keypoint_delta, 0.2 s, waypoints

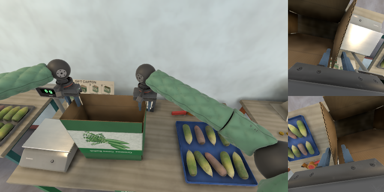R 15 514 463, 0 100 -4, -100 0 6, 35. L -365 515 489, 0 100 -4, -100 0 6, 35. Base. Camera 915, 2 68 74, 100 -2 0

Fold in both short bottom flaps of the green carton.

R484500499501500511501499511 L515500496502500508502500509 B500500500
